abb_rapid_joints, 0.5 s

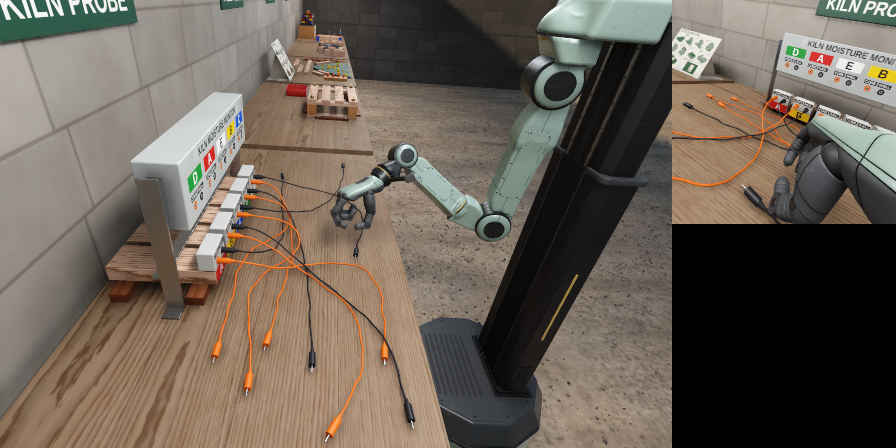R joints 9 -1 128 31 -84 -5, 541 75 62, 11 39 -91, 97 17 19, 10, tips 22 36 129, 23 77 131, 8 52 90, -13 49 79. Torso joints 610. Base. Camera 614 939 622, -3 -85 -53, -100 0 6
MoveAbsJ [9.4,-1.4,128.1,31.4,-83.6,-4.9], vmax, fine, tool0;
g_MoveTo 9.7;
Set_thumb [22.3,35.8,129.0];
Set_index [23.3,77.1,130.9];
Set_middle [7.7,52.2,89.6];
Set_ring [-13.5,48.5,79.5];
Set_torso [610.4];
Set_base [0.0,0.0,0.0];

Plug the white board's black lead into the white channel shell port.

MoveAbsJ [9.0,-5.2,131.3,24.5,-85.1,12.5], vmax, fine, tool0;
g_MoveTo 10.0;
Set_thumb [22.4,35.3,129.0];
Set_index [23.3,77.3,130.9];
Set_middle [7.7,52.4,89.9];
Set_ring [-13.6,48.4,79.1];
Set_base [0.2,0.0,0.0];
